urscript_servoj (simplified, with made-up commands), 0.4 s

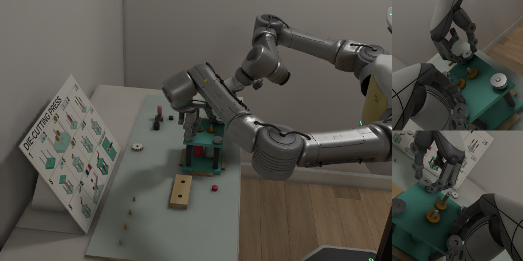R joints 85 48 -73 130 56 -93 99, 582 -42 139, 0 1 -100, 100 0 0, 24, tips 15 30 134, 26 71 135, 6 70 135, -11 44 67. L joints 83 48 -63 88 117 -70 -42, 668 76 139, 0 0 -100, 11 99 0, 23, tips 15 -31 134, 26 -70 136, 7 -71 135, -11 -44 68. Torso joints 588. Base. Camera 562 1414 958, 6 -86 -51, -99 -10 5
right: servoj([1.4757, 0.8334, -1.2689, 2.2656, 0.9828, -1.6183, 1.7346])
right: rq_move(196)
right: set_thumb([0.015, 0.030, 0.134])
right: set_index([0.026, 0.071, 0.135])
right: set_middle([0.006, 0.070, 0.135])
right: set_ring([-0.011, 0.044, 0.067])
left: servoj([1.4551, 0.8439, -1.1035, 1.5395, 2.0364, -1.2255, -0.7278])
left: rq_move(198)
left: set_thumb([0.015, -0.031, 0.134])
left: set_index([0.026, -0.070, 0.136])
left: set_middle([0.007, -0.071, 0.135])
left: set_ring([-0.011, -0.044, 0.068])
set_torso([0.588])
set_base([0.000, 0.000, 0.0000])

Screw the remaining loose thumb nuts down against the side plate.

right: servoj([1.4206, 0.9962, -1.2197, 2.2138, 1.1840, -1.0722, 0.8381])
right: rq_move(188)
right: set_thumb([0.015, 0.031, 0.134])
right: set_index([0.026, 0.074, 0.135])
right: set_middle([0.006, 0.074, 0.135])
left: servoj([1.5177, 0.9925, -1.3301, 1.9169, 1.4354, -0.9049, 0.4484])
left: rq_move(186)
left: set_thumb([0.015, -0.030, 0.133])
left: set_index([0.026, -0.073, 0.135])
left: set_middle([0.007, -0.073, 0.135])
set_torso([0.586])
set_base([0.000, 0.000, -0.0002])
